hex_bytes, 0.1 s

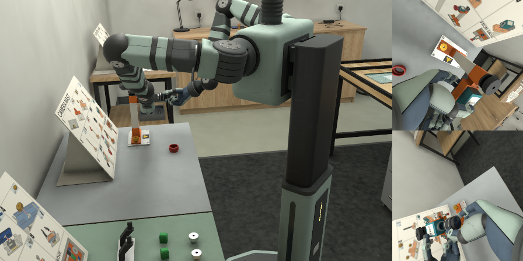R -146 530 1484, -99 -3 -14, -10 86 50, 13, tips 12 21 104, 12 56 105, 6 38 52, -9 36 47. L -216 530 1463, -4 0 100, 3 -100 0, 54, tips 13 -6 104, 20 -72 105, 5 -73 105, -8 -34 55. Base. Camera 710, -1 42 91, 100 3 0

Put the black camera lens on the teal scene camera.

800800800800800800FFF80080080080080080080080080080080080080280582B80080080054F800800800800800800800800800800800800800800800
